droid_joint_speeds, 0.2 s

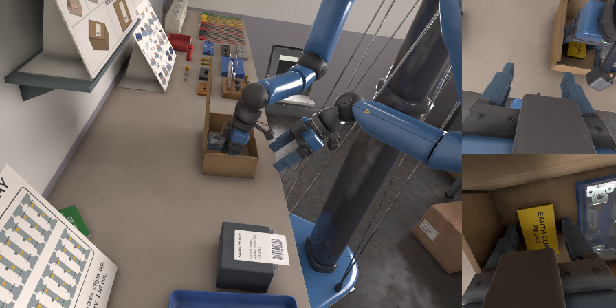R joints -47 3 90 -9 -85 47, 383 61 20, 21 0 -98, 1 -100 0, 70. L joints -55 -49 135 -35 -65 64, 261 160 118, 64 0 -77, -1 -100 0, 76. Torso joints 752. Base. Camera 498 843 623, -13 -79 -59, -99 5 15

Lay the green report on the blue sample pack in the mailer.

[0.01, -0.02, 0.19, 0.00, -0.17, -0.03, 0.25, 0.45, -0.07, 0.00, 0.13, 0.31, -0.37, 0.19, 0.000, 0.000, 0.000, 0.00]
